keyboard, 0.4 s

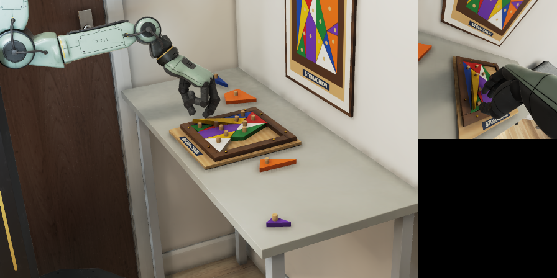R -72 755 1774, 0 100 1, 96 0 -29, 23, tips 19 35 149, 31 77 150, 8 77 150, -14 49 80. Base. Camera 834, -3 43 90, 100 6 0

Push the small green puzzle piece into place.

B -12 0 0.0
